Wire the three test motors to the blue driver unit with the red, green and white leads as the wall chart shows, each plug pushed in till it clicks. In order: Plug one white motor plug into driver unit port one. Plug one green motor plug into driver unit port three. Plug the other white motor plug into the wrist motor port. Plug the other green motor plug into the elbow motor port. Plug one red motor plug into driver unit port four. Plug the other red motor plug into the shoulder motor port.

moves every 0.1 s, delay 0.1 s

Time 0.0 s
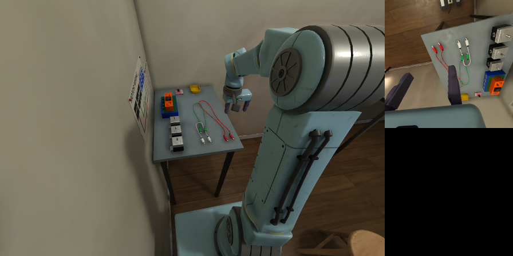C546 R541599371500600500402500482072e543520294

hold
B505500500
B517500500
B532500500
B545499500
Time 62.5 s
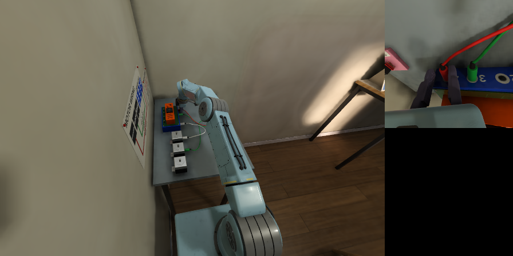C546 R483656443484598513521517404026e524589363

R518478476498484499500
R528489469498483499500e538462490
R535496465498482499500
R538498462498482499500
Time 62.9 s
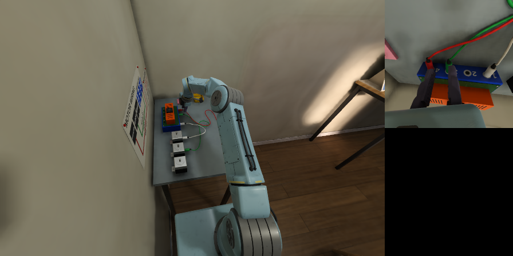C546 R494650431483598507545514412026e538573359

R540499460498482499500
R541499460498482499500
R541499460498482499500
R540499460498481499500
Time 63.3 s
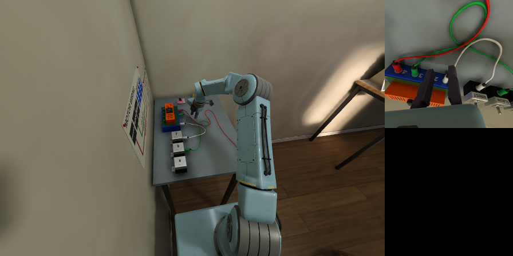C546 R509650416483599501564511424026e551564353

R540499460498482499500
R541500460498482498500
R542500461498482498500
R541499462498482498500
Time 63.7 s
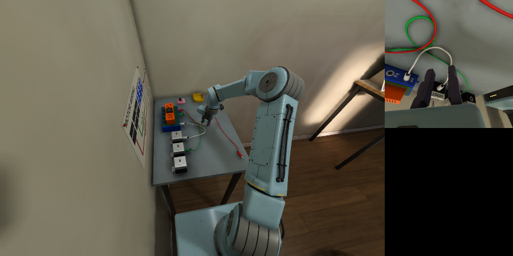C546 R526649399486599494583508444026e565554344

R541499461498482498500
R541499460498481498500
R541500461498482498500
R541500462499482498500
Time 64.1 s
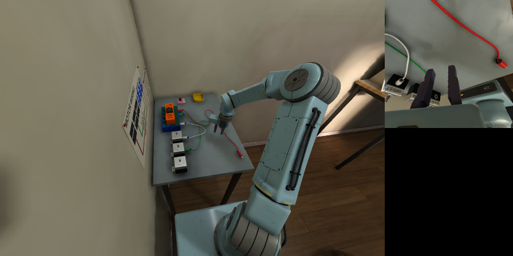C546 R544649382491599489595505469026e576547333

R541503461499482497500
R541506462499482497500
R537509465499484498500
R533511469500486498500e524501480
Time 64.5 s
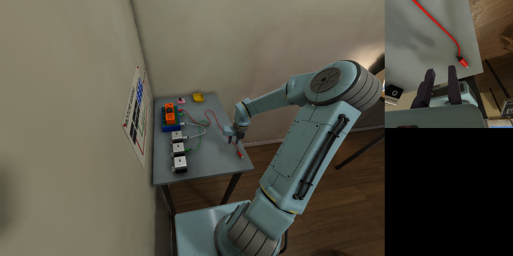C546 R561650366498599486600501495026e584542321

R521509480500491499500e522505487
R509504493
hold
R500500500
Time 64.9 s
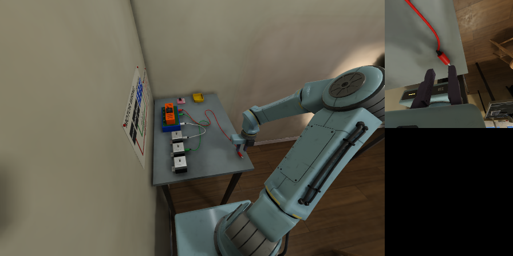C546 R569653359501599486600500506026e591542315

R500500500500500500500
R499503501500495500500
R500508501500489500500
R500513502500487500500e506511509
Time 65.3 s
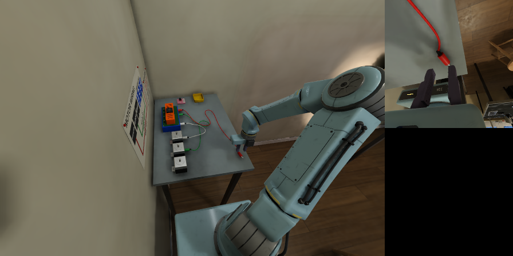C546 R569654359501599486599500511026e591542316

R499516502500488500500e511515511
R499517501500493500500e510515511
R500517500500497500494
R499512499
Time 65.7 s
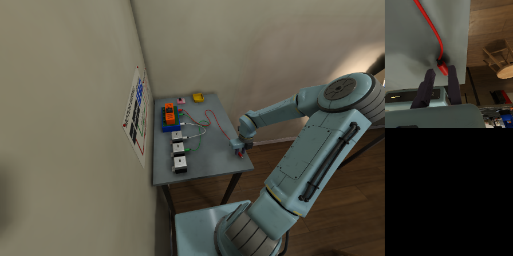C546 R568661360503599487597500525026e595548320

R498504499
R497500499
hold
hold
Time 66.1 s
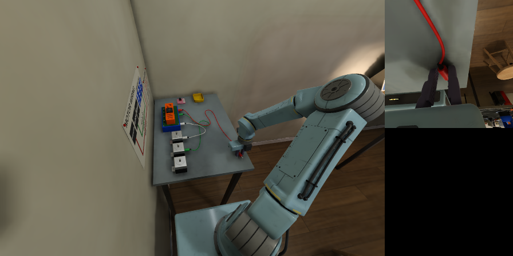C546 R568663359503599487597500526020e595550322

R500500500500501500480
hold
hold
hold
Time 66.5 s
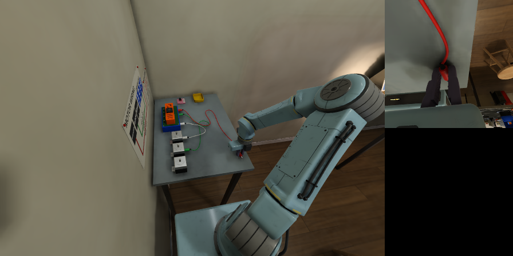C546 R568663359503599487597500525014e595550322

hold
hold
hold
hold
R500484500500506500500
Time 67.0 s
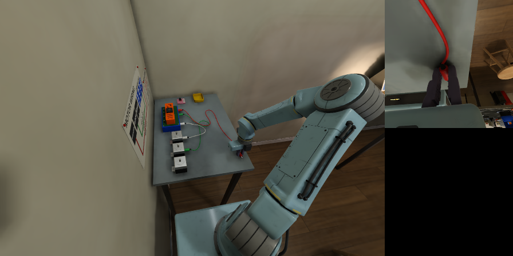C546 R568663359503599487597500525013e595550322

R498470500500513500500
R491470498500517500500
R484480498499519500500
R478490497499519500500
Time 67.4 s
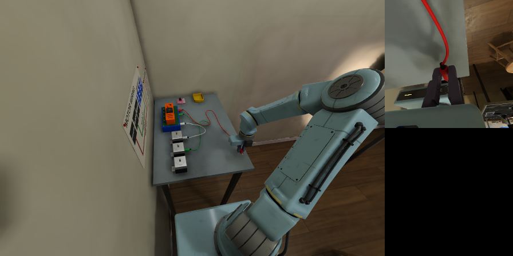C546 R565653359501599486600500505013e591542316

R475495496500518500500
R474497496500518500500
R474497496500519500500
R474497496500519500500
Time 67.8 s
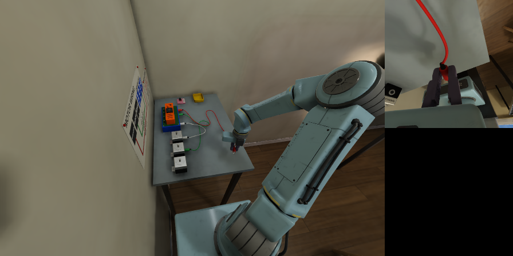C546 R554650357497599486597500477013e584539317

R474497495500518500500
R473497496500518500500
R474497496500519500500
R474497496500519500500
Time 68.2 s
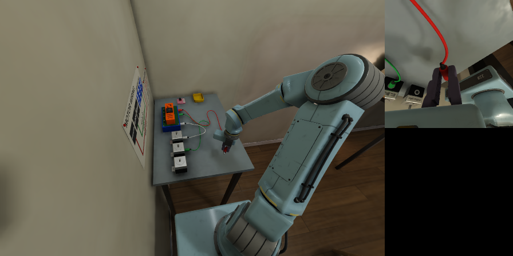C546 R544649356494599487589500454013e579537318

R474498496500518500500
R474498496500519501500
R474498496500519501500
R474499496500518500500
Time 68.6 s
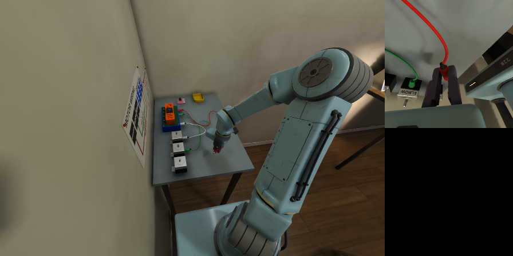C546 R533648354490599490572500431013e571534319

R474501497500518500500
R474503497500519500500
R474505496500519500500
R473507496500518500500
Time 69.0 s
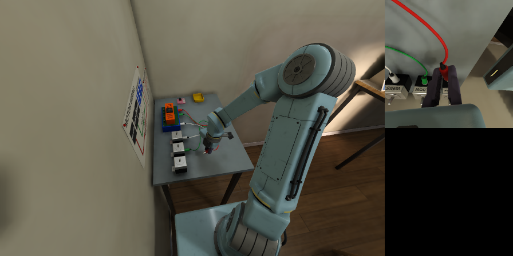C546 R521648352488599493550500413013e562533320

R474509496500518500500
R477510497500517500500
R480510497501515500500
R488506498501509500500
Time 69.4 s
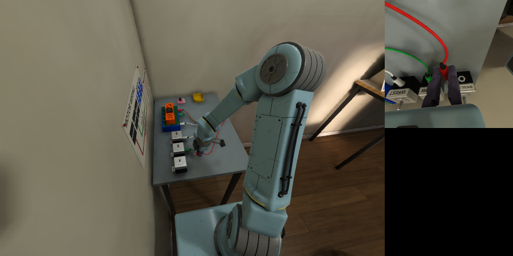C546 R511652351487599496525500403013e551533323

hold
R500500500
hold
R500501498
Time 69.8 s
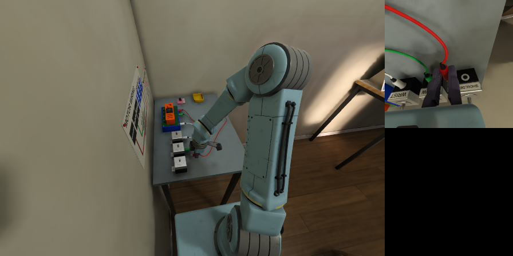C546 R507654350486599498517500401013e546533324

R500505486500501499500
R498510475
R494509477500500499500
R492506485500500499500
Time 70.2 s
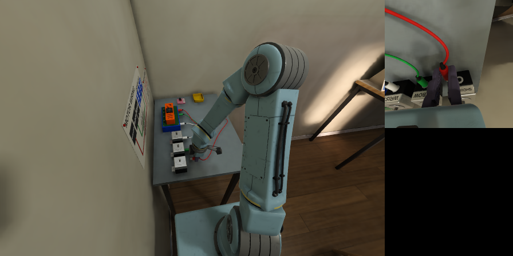C546 R507656345487599498516500401013e543533323

R490504492
R489502496
R490500498
R491500498
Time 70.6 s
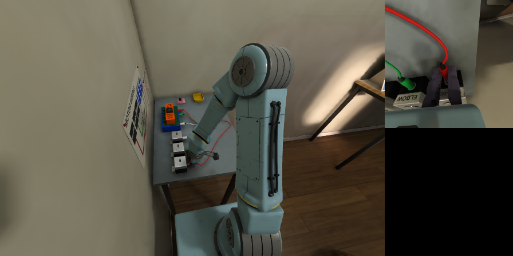C546 R502658340488599498516500401013e536533322

R490499498
R490500498
R491500498
hold
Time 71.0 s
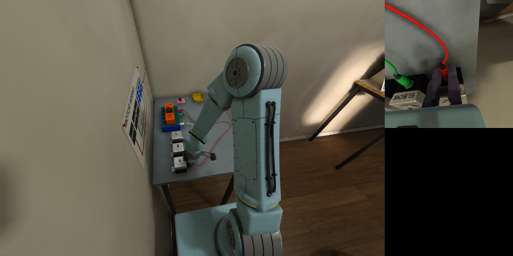C546 R500658340489599498516500401013e533533322

R499500500
R502499500
hold
R502499500
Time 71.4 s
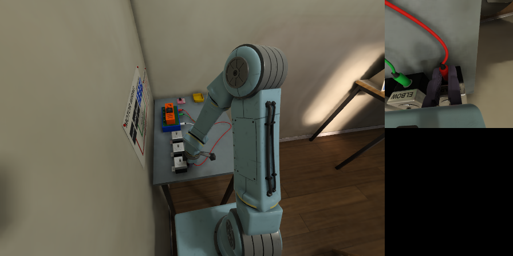C546 R500658340488599498516500401013e534533322

hold
hold
R502499500500500500513
hold
hold
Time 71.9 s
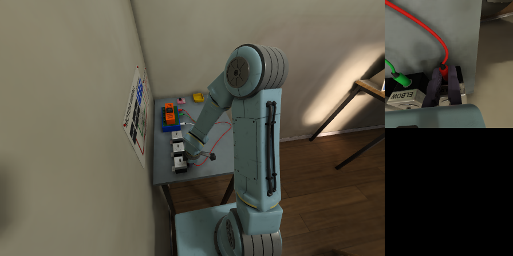C546 R500658340488599498516500401020e535533323

hold
R501492499
R502478498
R508468501500500500504
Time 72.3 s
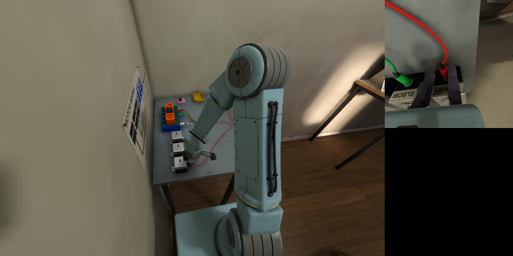C546 R501655339488599498516500401026e538530319

R517467508
R525469515499500500508
R530472518
R531475518500500500504
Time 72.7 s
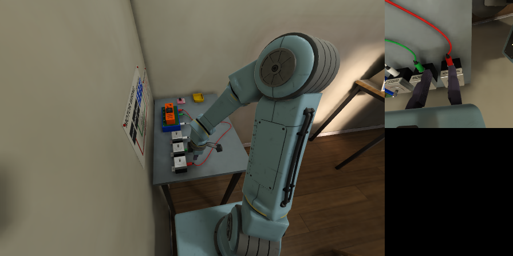C546 R509641344488599498516500401036e550525308

R528478516
R519484511
R509493505
R502499501
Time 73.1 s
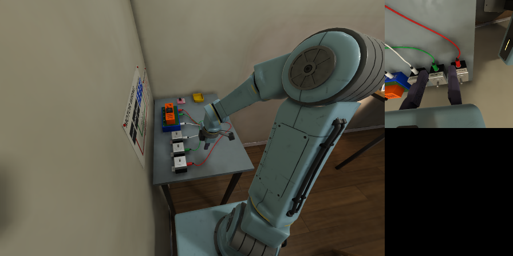C546 R518633349488599498516500401040e554523303

hold
hold
hold
hold
